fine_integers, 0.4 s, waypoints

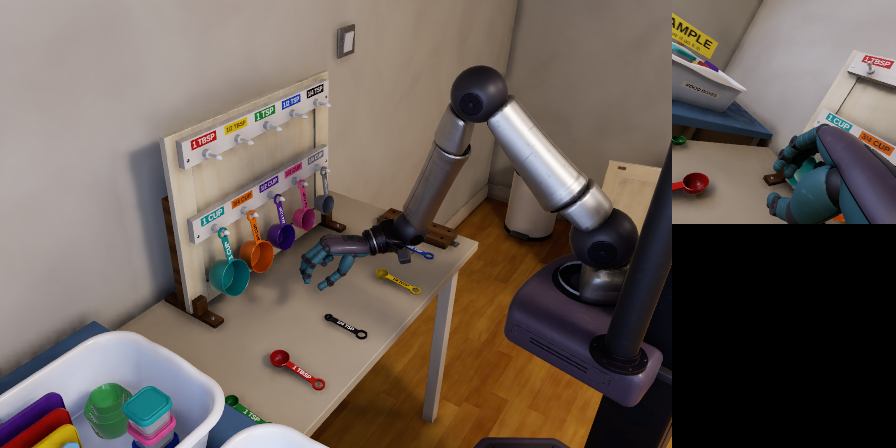R 513 304 138, 24 57 -78, 50 62 61, 23, tips 15 28 124, 23 66 125, 6 66 125, -10 40 66, -21 39 60. Base. Camera -231 987 904, 60 -60 -52, -70 -71 1
51349,30379,13802,8845,27732,10120,2315,1487,2763,12417,2347,6565,12501,623,6592,12536,-965,4000,6581,-2101,3928,5955,0,0,0

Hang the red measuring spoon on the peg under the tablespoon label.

46745,38424,11550,2968,29759,5165,2306,1519,2830,12431,2340,6532,12500,621,6598,12533,-977,4004,6514,-2151,3921,5912,14,0,0
